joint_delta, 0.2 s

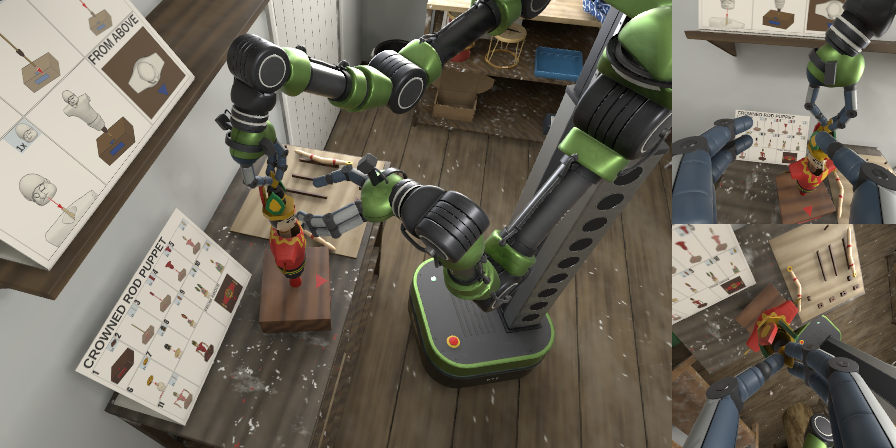R joints -30 71 56 7 -99 166, 681 126 1234, -13 -15 -98, -68 -71 20, 1, tips 0 -8 144, 12 9 147, -12 11 147. L joints 27 31 127 83 -104 78, 604 262 1307, 89 -33 -31, -35 -93 -4, 68, tips 0 43 145, 12 -42 147, -12 -42 147. Torso joints 637. Base. Camera 618 745 1877, -6 -60 -80, -99 14 -4

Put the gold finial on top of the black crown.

R500501496494504510499t500503499i500494498m500495498 L500500500500500500501t500500500i500500500m500500500 B500500500
